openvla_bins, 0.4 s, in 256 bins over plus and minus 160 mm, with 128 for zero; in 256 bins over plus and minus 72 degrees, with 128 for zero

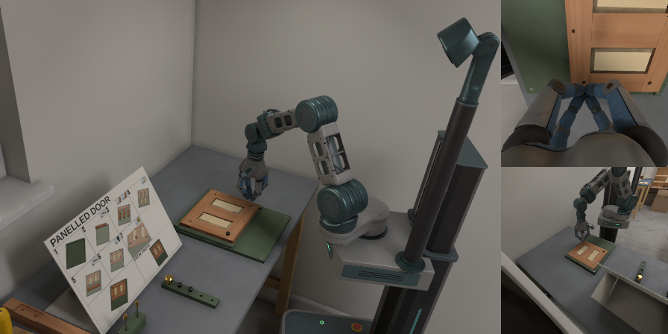R 3 103 1733, -9 85 51, -38 -50 78, 8, tips 0 -13 157, 13 0 157, 0 15 157, -14 0 157. Base. Camera 1850, 10 -85 -51

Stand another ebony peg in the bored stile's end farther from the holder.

126 138 129 128 128 128 0 128 128 128 128 128 128 128 128 128 128 128 128 128 128 128
